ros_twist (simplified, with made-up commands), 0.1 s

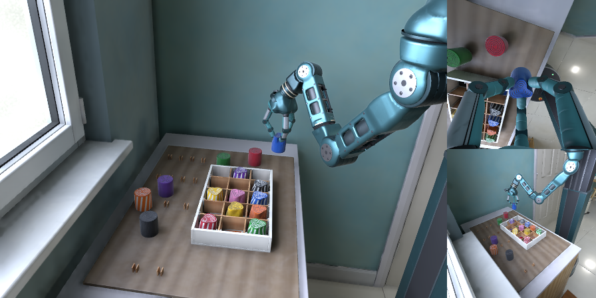R 354 -370 157, 0 0 -100, -97 24 0, 30, tips 0 -23 152, 20 11 151, -21 12 151. Base. Camera 396 817 707, 11 -88 -46, -99 -14 3

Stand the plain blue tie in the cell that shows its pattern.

twist: {linear: {x: 0.086, y: 0.191, z: -0.029}, angular: {x: 0.00, y: 0.00, z: 0.00}}
gripper: {position: 0.026}
thumb: {thumb_x: 0.000, thumb_y: 0.000, thumb_z: 0.000}
index: {index_x: 0.000, index_y: 0.000, index_z: 0.000}
middle: {middle_x: 0.000, middle_y: 0.000, middle_z: 0.000}
cmd_vel: {linear: {x: 0.000, y: 0.000}, angular: {z: 0.00}}
